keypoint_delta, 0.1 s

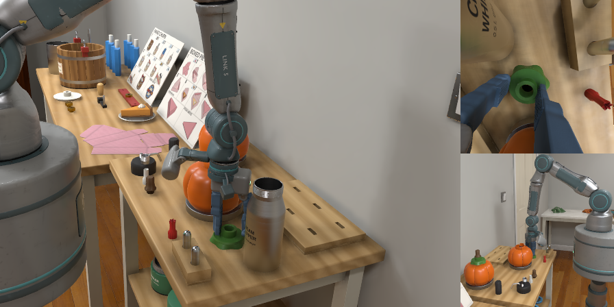R 8 592 939, 0 100 0, -99 0 16, 49. Base. Camera 622, 2 40 92, 100 -5 0

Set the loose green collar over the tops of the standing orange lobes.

R500500500460500506539500493 B500500500
